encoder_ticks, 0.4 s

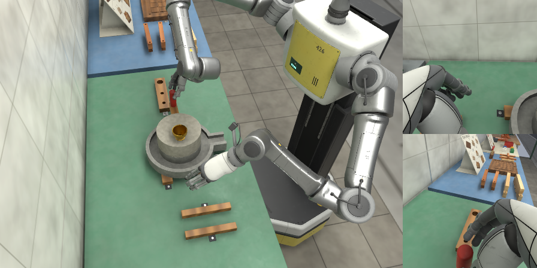R joints 103 52 -107 112 -100 98 17, 546 -257 208, 46 -12 -88, -35 -94 -5, 42, tips 14 21 134, 25 80 136, 6 79 135, -11 78 131. L joints 38 44 -43 124 32 -74 85, 628 102 168, 4 -48 -88, -99 -11 1, 104, tips 9 10 133, 24 -108 136, 7 -113 136, -11 -113 131. Torso joints 733. Base. Camera 981 665 1143, -34 -55 -76, -86 51 1
3216,2645,827,3320,914,3168,2243,42,14,21,134,25,80,136,6,79,135,-11,78,131,2481,2545,1560,3456,2414,1201,3013,104,9,10,133,24,-108,136,7,-113,136,-11,-113,131,733,0,0,2048

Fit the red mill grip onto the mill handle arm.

3334,2686,819,3341,1002,3192,2192,42,13,21,134,25,80,136,6,80,135,-11,80,131,2482,2545,1560,3456,2414,1201,3013,104,8,10,133,25,-112,135,7,-112,136,-11,-113,131,733,0,0,2048
